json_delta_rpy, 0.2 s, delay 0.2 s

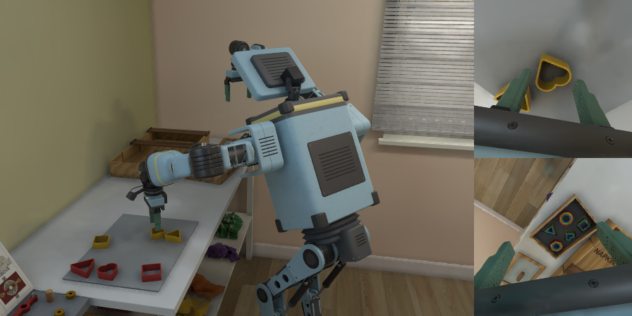R 431 20 411, 0 0 -100, 0 100 0, 110. L 206 580 61, 0 0 -100, 97 -23 0, 57. Base. Camera -1098 1235 841, 74 -58 -35, -62 -79 1

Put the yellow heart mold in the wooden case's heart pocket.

{"left": {"position": {"x": 0.1, "y": -0.2, "z": -9.6}, "rotation": {"roll": 0.0, "pitch": 0.0, "yaw": -0.3}}}
